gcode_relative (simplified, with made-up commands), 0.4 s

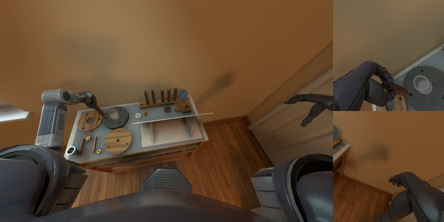R 392 -571 341, 0 0 -100, 100 0 0, 96, tips 15 -12 123, 21 106 124, 4 106 125, -13 107 122, -28 104 102. L 503 472 204, 1 -1 -100, -97 -22 0, 15, tips 15 -30 124, 24 -60 125, 6 -60 125, -10 -42 56, -22 -42 51. Base. Head 2 57. Camera 103 2 763, 55 2 -83, 3 -100 0

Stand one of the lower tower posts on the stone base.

T1 G91 G1 X0.3 Y0.0 Z-0.1
T2 G91 G1 X0.1 Y0.2 Z-29.9 A0.0 B0.0 C0.0 S0.3
